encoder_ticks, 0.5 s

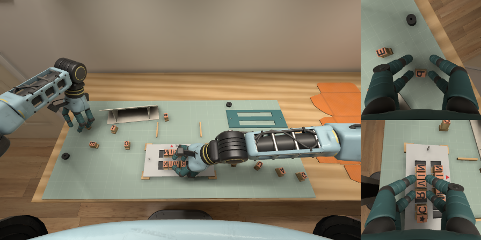R joints 65 47 -106 128 47 -40 90, 310 2 865, 9 58 -81, 99 0 11, 16, tips 19 -16 131, 19 16 131, -19 17 131, -19 -17 131. L joints 59 45 -71 64 67 -103 -102, 466 398 857, -38 21 -90, 49 87 0, 31, tips 19 24 132, 19 -23 131, -19 -23 131, -19 24 131. Torso joints 743. Base. Head 0 57. Camera 124 1 1429, 54 0 -84, 0 -100 0
2782,2579,847,3502,2586,1595,3076,16,19,-16,131,19,16,131,-19,17,131,-19,-17,131,2720,2562,1246,2776,2806,878,886,31,19,24,132,19,-23,131,-19,-23,131,-19,24,131,743,0,0,2048,2048,2700

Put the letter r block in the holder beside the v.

2829,2464,855,3426,2729,1465,3074,15,19,-16,131,19,16,131,-19,6,127,-19,-6,127,2713,2553,1243,2763,2801,893,883,32,19,24,132,19,-24,131,-19,-24,132,-19,24,131,743,0,0,2048,2048,2700
